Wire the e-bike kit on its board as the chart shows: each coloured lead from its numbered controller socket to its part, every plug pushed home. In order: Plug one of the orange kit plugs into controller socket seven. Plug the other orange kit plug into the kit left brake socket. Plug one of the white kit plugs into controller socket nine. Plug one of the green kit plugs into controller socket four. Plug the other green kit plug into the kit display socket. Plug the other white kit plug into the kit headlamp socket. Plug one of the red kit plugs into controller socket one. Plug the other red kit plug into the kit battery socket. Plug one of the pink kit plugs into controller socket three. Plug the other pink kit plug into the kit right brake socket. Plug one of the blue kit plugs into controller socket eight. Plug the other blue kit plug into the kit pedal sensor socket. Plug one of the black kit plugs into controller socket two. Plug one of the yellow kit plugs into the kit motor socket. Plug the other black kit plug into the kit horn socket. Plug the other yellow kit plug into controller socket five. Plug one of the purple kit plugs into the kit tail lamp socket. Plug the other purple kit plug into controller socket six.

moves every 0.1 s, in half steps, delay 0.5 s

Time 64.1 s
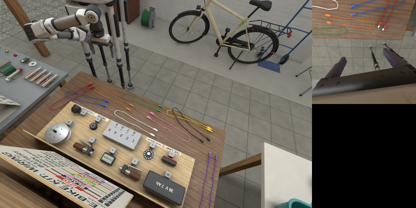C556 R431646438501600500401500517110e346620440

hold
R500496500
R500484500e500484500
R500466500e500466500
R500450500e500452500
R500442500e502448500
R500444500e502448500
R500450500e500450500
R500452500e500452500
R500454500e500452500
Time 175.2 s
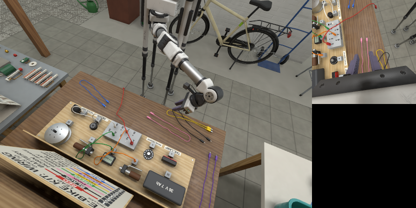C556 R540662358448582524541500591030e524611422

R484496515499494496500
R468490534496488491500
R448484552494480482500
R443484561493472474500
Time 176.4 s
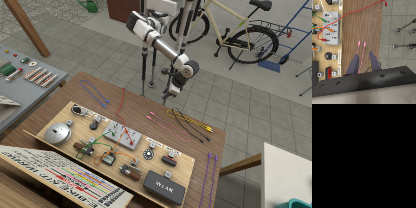C556 R522658378469595503508499600030e474594438

R414506592509452479500e417538623
R412514591510452484500e433542618
R414530592511452488500e444552613
R417544588508452492500e454562607
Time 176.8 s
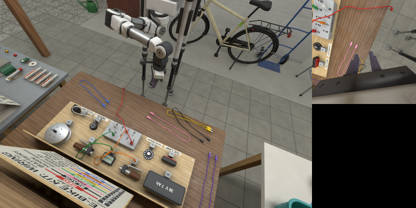C556 R505655396491600497476500597030e445603460

R421562581505450495500
R426574574502450498500
R436588568502450500500
R444598559497452503500
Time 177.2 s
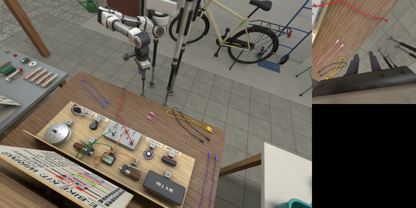C556 R488658414503600501446500584030e431612484

R449606552495452505500
R453608547491450504500
R456606541491452504500
R461600536489458504500
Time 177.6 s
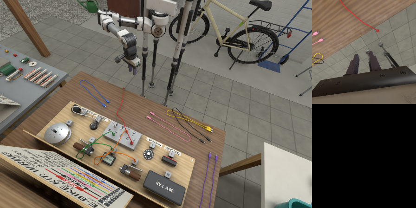C556 R473672429504600504421500561030e425626504

R471586528491470504500
R482570518495484503500
R492546508
R497522503
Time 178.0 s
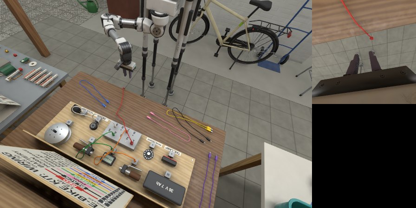C556 R464694438500600499405501531030e426639522

hold
hold
hold
hold
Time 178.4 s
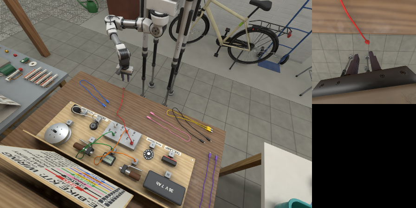C556 R459708442499600495401500517030e428645530

hold
R498500498
Re500506500
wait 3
R500506498498508508500
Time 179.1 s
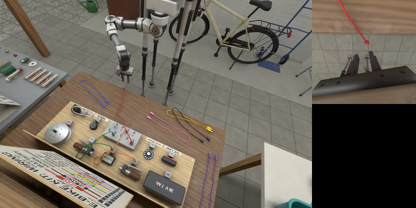C556 R459709442499600495402500517030e428645531

R501514496497518516500
R501522494495524523500
R501524496494528525500
R499526496494528527500
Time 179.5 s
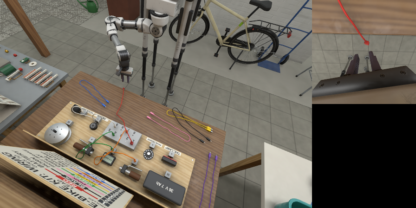C556 R459709442499600495402500517030e428646530

R497526495494528525500
R495526495494528525500e499528457
R493526494495526523500
R493528494496518518500
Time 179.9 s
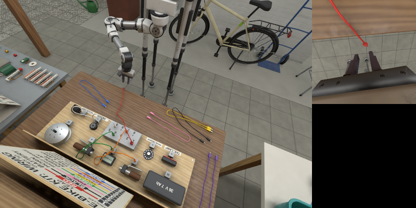C556 R459713441484598493406487532030e427647526

R491528494499512512500
R491526494
R491524494500502502500
R489522493
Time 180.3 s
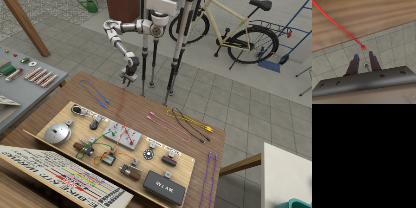C556 R458718440466594495418473550030e427651518

R491518496
R493514496
R495508497
hold
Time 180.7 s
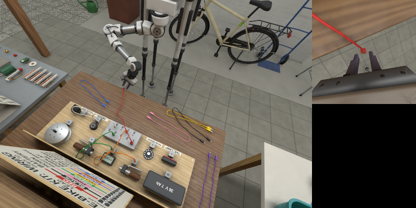C556 R456724439461592496422469555030e427654514

hold
R500500500500500500470
hold
hold
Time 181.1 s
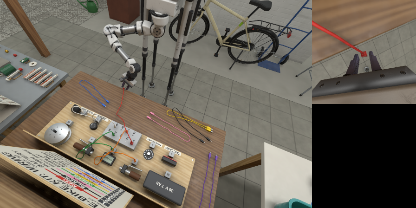C556 R455727438461592496422469555030e427654514

hold
hold
hold
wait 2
R500488500
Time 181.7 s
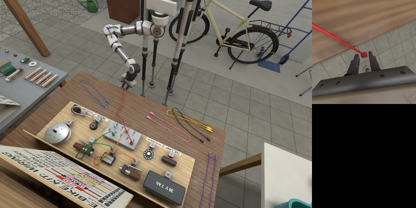C556 R455727438461592496422469555015e427654514

R500472500e499494506
R500450500497500495500e498484518
R500432500494500490500e497474530
R500412498490500488500e497468540
R500398498489500485500e500470545
R502390498487500483500e502470548
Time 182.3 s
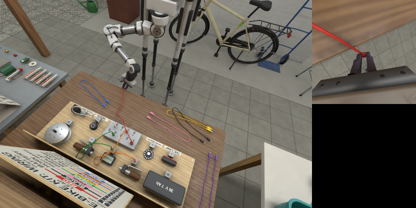C556 R455725438461592496422469555015e427654514

R500386498485500482500e505470544
R500384498485500482500e503466540
R501384496487500483500e502468529
R500388498491500486500e500470516
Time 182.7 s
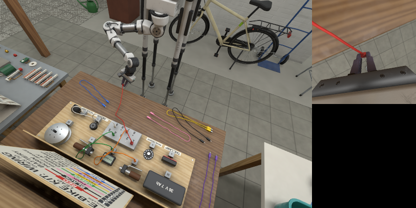C556 R455710438467594491421477556015e427648522

R498394498492500490500
R498410500
R496428499
R498450500e502442502
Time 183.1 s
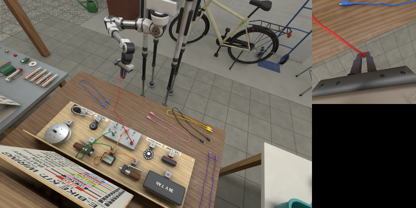C556 R455687438478596482419492558015e428642530

R498468498e503446507
R500482500e503466505
R500494500e502492502
Re502496502
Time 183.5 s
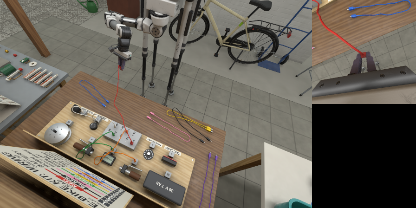C556 R455667438484596478418500557015e427634530

hold
hold
hold
B505503500
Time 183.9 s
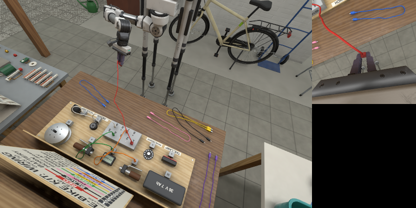C556 R455661438484596478418500558015e428627531

B514509500
B527517499
B538525499
B547532498
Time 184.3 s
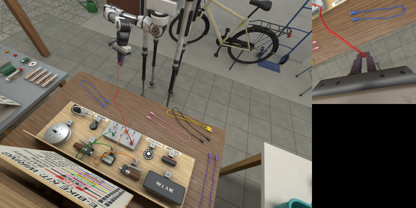C556 R455661438484596478418500558015e428627531

B552536498
B554536498
B552534499
B546531499
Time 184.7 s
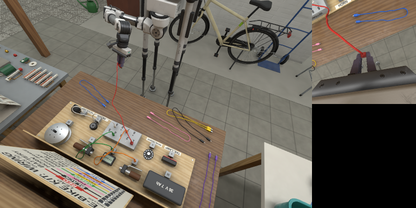C556 R456661428484596478418500558015e430627521

B536525499
B525517499
B512508499
hold
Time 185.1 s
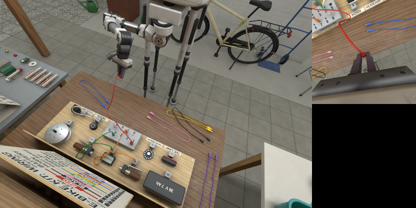C556 R460662403484596478419499558015e434627496

hold
hold
hold
hold
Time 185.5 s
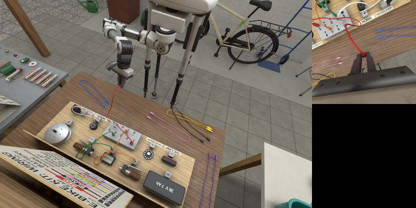C556 R462662389484596478419499558015e436627483

R500500500
hold
hold
R506480491
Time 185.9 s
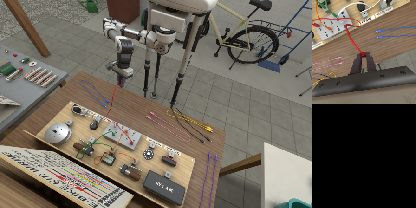C556 R462661390484596478419500558015e436627484

R515460477
R537458445498498502500
R556472412495496503500
R571490393493494505500
R574498389491494504500
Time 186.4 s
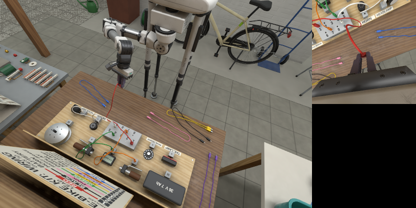C556 R462660389484596478419500558015e436626483

R573502391490494506500
R571502391490494506500
R572504389490494506500
R572504389491494504500
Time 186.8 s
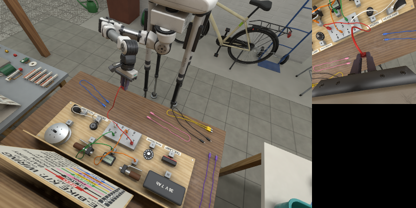C556 R472654374483595476417499557015e434617463

R572504389491494504500
R571504391491494504500e551498388
R572506389489494504500
R572510389489494504500
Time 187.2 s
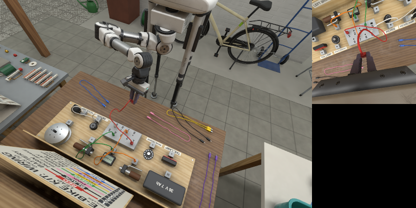C556 R487655352480593470415499553015e438612437

R571514391490494506500
R571520393490494506500
R569530392491494504500
R566542396491494504500
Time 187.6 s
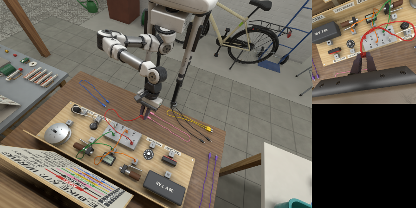C556 R501656330479591464413500550015e449611414

R563556401489494504500
R560570407489492504500e569550439
R552584415491492504500
R546594424491494504500
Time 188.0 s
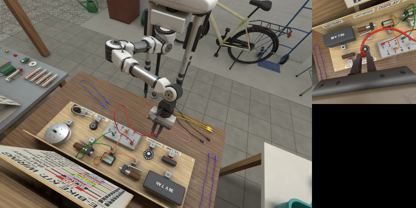C556 R516660309477588458412500547015e463612396

R539596437491494504500
R531594452493496503500
R519580469496496501500
R507564485
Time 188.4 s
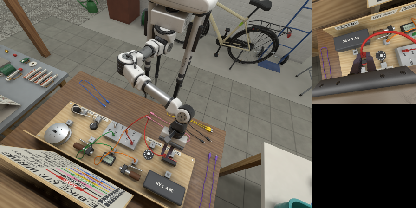C556 R528673290477585453410500543015e478620383

R499538496
hold
hold
hold
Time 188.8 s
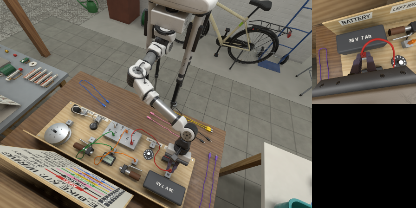C556 R535691280477582448409500541015e488630377

hold
hold
R500502502
hold
hold
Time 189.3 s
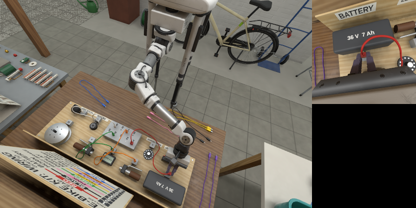C556 R535695279477582448409500540015e488633376

hold
R500506500514502503500
R502512500525502506500
R504514499525502506500
R502512498514502503500
R500508498
R498506498
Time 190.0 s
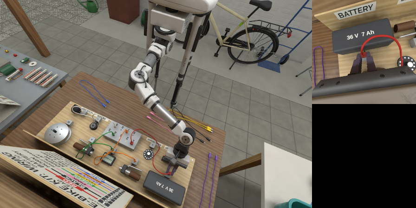C556 R535696279477582448409500540015e489633376

R499504494498500500500
R500506490494500499500
R499506494486500497500
R500506502481498494500
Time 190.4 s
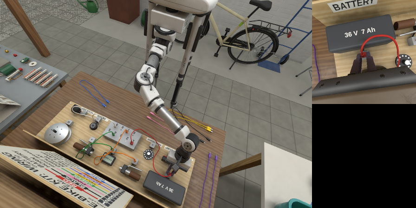C556 R536698279474588461409491541015e496634374

R499512504481498492500
R499516506487500493500
hold
hold
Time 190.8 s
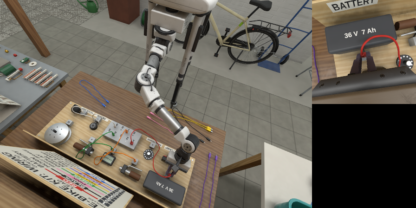C556 R535699279474587459409492542015e495634374

R502506502
hold
hold
R502514502
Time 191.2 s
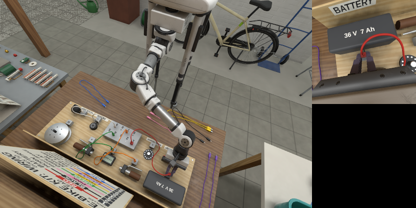C556 R535700279477583449409501542015e489635376

R502520502
R502526502
R502530502
R502530502
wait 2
R502512502
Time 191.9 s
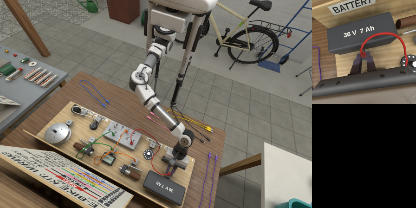C556 R535701279477582448409501542015e489635376

R502504502504498499510
R502504502504498499508
hold
R502502502
R500496502
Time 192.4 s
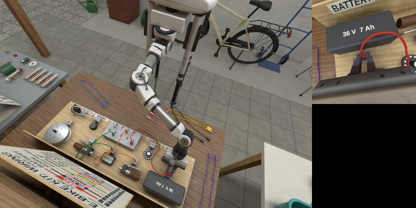C556 R535702279477582448409501542015e489636376

R504478511498502502500
R511454523497502503500e489476506
R516418530e484458509
R513392532502496500500e481446510
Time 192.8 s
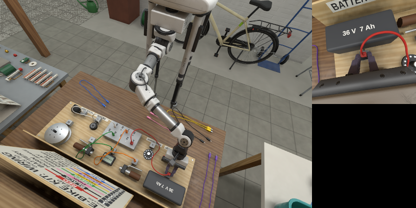C556 R535702280478583449409501541023e489636376

R505380526511484496500e474438517
R494386525522472493500e466444523
R474414543530462492500e448462533
R462446567534456493504
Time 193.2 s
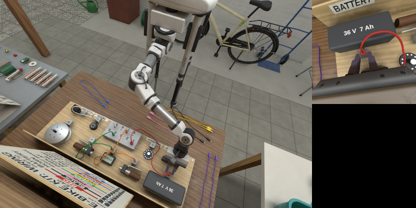C556 R537696283476582448409500542023e487631377

R464476590536454494500
R475490601538456496500
R487498606541456501500
R491500605542456503500
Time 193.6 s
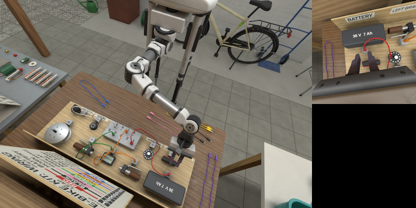C556 R537673288486587453404500529023e480620381

R496500602542458505500
R497500598541460507500
R497504596543460511500
R496512591544460516500
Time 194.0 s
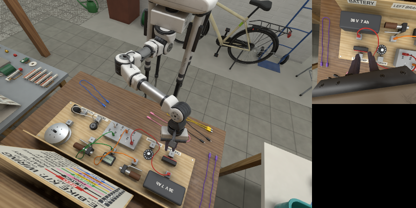C556 R531668306500596473400500499027e469619389

R495520587543460520500e523480487
R496528581542462522500e530472484
R493534576539464525500e536464484
R493540570539464527500e544476477
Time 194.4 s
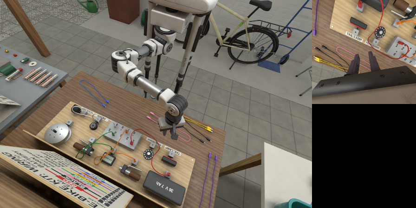C556 R530667326500600500405500470027e467618391

R492546564536464531500e549490472
R493550558536466533500e558492468
R494552556533466534500e563502465
R495554552529468535500e571502465
